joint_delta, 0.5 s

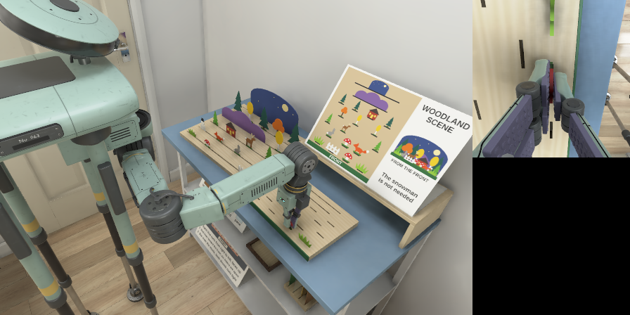R joints 106 98 -82 99 -81 97 -95, 513 -422 51, 0 0 -100, -100 0 0, 2. Torso joints 575. Base. Camera 3 -839 824, 46 62 -63, 81 -59 1

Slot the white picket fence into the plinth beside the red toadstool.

R500499499500499499500511 B500500500
